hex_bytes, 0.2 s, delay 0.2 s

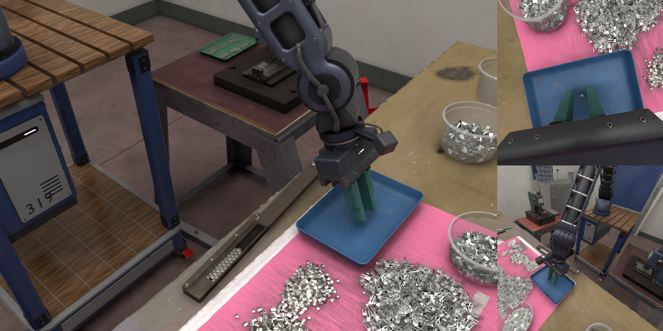R 166 539 549, 29 92 -25, -66 0 -75, 24. Camera 1309, -2 63 78, 100 4 0

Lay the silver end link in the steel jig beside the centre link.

7FD801807800800800C81
